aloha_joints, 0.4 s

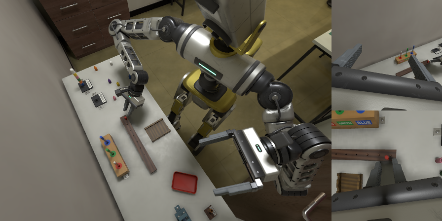R joints 31 67 -63 141 -155 78 74, 354 -231 888, 53 -2 -85, -3 -100 0, 26. L joints 41 48 10 143 -103 86 5, 383 189 1244, 77 -56 -31, -64 -71 -30, 110. Torso joints 442. Base. Camera 499 133 1634, -34 -27 -90, -67 74 3
[0.708, 0.832, 0.174, 2.501, -1.799, 1.508, 0.088, 1.00, 0.544, 1.173, -1.099, 2.458, -2.713, 1.364, 1.298, 0.23, 0.442, 0.000, 0.000, 0.000]

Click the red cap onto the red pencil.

[0.709, 0.832, 0.173, 2.500, -1.799, 1.508, 0.088, 1.00, 0.534, 1.131, -1.127, 2.359, -2.751, 1.304, 1.279, 0.23, 0.442, 0.000, 0.000, 0.000]
